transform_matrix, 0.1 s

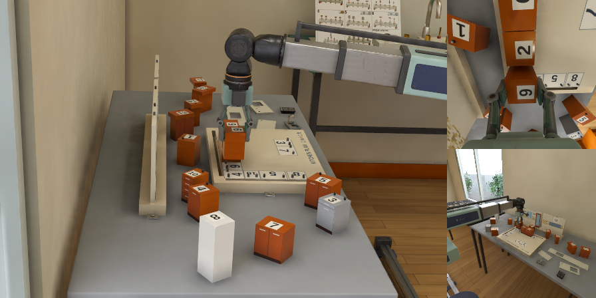R 729 -132 88, 1 0 -100, -100 -1 -1, 49. Camera 896 1551 717, -8 -93 -37, -100 6 5
matrix: 0.012 -1.000 0.007 0.729 -1.000 -0.012 -0.003 -0.132 0.003 -0.007 -1.000 0.088; gripper: 0.049

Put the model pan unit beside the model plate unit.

matrix: 0.012 -1.000 -0.004 0.730 -1.000 -0.012 -0.009 -0.139 0.009 0.004 -1.000 0.069; gripper: 0.039
